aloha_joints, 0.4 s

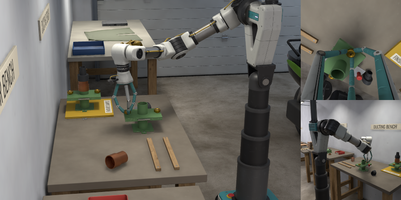R joints 56 15 -57 75 55 -103 136, 632 -82 914, -8 0 -100, 3 -100 -1, 23, tips 0 -18 198, 18 6 198, -11 12 198. Torso joints 477. Camera 921 1996 1707, -18 -93 -33, -98 19 0
[0.975, 0.264, -1.000, 1.314, 0.964, -1.799, 2.368, 0.13, 0.000, -0.018, 0.198, 0.018, 0.006, 0.198, -0.011, 0.012, 0.198, 0.477]

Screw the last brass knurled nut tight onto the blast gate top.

[0.979, 0.255, -0.993, 1.293, 0.968, -1.804, 2.383, 0.23, 0.001, 0.016, 0.184, -0.027, -0.007, 0.178, 0.019, -0.030, 0.174, 0.476]
